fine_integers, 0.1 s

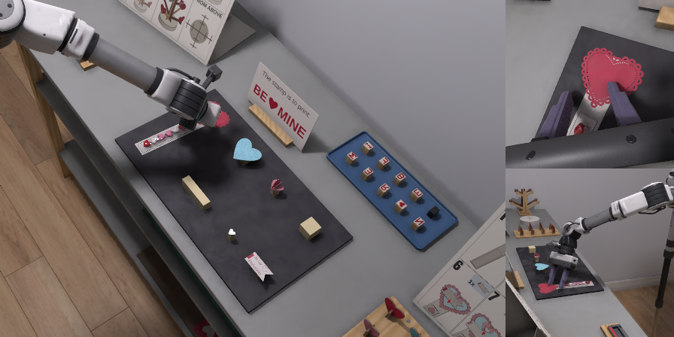R 861 79 30, 41 35 -84, 51 -85 -11, 47. Base. Camera 330 -573 1040, 43 37 -82, 74 -66 9
86138,7910,2999,-27071,-7007,-7433,4721,0,0,0

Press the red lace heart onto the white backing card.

85861,8243,2704,-27072,-7019,-7363,4685,-15,-4,0
